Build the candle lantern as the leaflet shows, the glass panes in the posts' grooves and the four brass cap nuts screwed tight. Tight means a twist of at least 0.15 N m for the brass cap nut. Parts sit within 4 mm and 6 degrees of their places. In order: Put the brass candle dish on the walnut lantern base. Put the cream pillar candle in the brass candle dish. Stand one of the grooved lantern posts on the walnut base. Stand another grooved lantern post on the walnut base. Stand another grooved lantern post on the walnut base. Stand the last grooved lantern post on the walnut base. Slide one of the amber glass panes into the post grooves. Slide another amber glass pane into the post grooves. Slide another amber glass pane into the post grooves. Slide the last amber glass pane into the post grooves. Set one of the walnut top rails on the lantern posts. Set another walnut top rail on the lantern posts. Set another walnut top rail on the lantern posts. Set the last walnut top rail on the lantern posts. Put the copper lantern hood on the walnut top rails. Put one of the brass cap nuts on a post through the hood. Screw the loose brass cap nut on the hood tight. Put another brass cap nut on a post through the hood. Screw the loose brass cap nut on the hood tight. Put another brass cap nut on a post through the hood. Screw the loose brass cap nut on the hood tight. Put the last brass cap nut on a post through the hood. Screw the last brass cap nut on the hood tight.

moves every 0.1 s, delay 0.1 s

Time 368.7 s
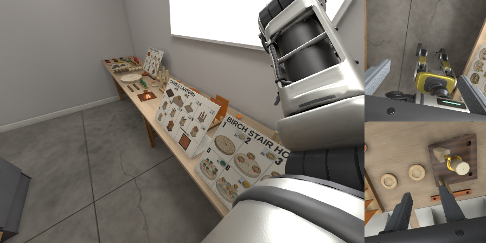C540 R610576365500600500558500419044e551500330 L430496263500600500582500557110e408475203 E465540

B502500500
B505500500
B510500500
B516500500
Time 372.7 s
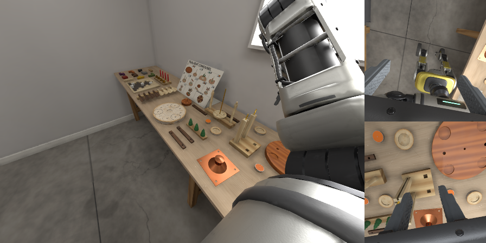C540 R611576365500600500558500419044e552500329 L430496263500600500582500557110e408475203 E465540

B516500500
B511500500
hold
hold
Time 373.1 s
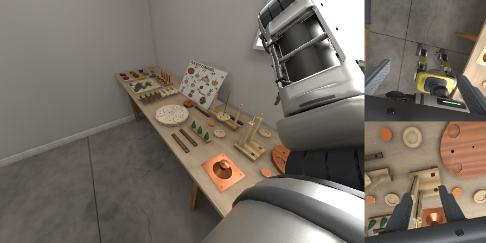C540 R611576365500600500558500419044e551500329 L430496263500600500582500557110e408475203 E465540

hold
hold
hold
hold
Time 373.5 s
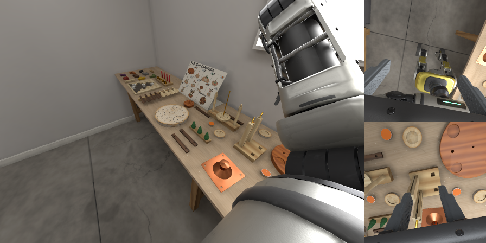C540 R610576365500600500558500419044e551500330 L430496263500600500582500557110e408475203 E465540

hold
R498500500
R488499503
R476499506
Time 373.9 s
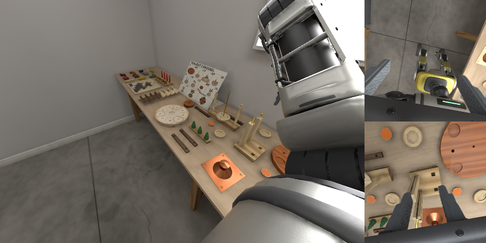C540 R608576365499600500558500419044e549499330 L430496263500600500582500557110e407475203 E465540

R466501508
R462505508500501500500
R474513505
R489518502
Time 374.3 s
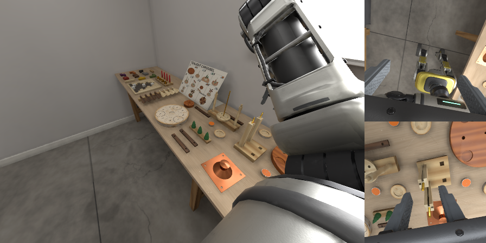C540 R595578368500600500558500418044e539499330 L430496263500600500582500557110e408475203 E465540

R498513501
R500505500500500500500
hold
hold
